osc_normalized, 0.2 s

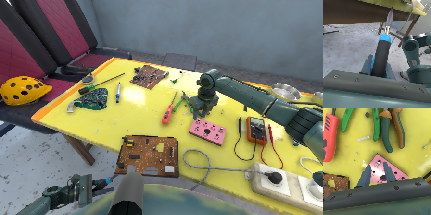R 526 -265 655, 2 1 -100, 19 -98 -1, 34. L 359 173 466, 16 -93 -34, -99 -17 -1, 26. Base. Head -10 45. Camera 109 -14 1165, 70 -12 -71, -17 -99 0

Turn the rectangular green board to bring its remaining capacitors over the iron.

[-0.039, 0.184, 0.047, 0.000, -0.002, 0.168, 0.19, 0.000, 0.000, 0.000, 0.000, 0.000, 0.000, 0.99, 0.000, 0.000, 0.000, 0.000, 0.000]
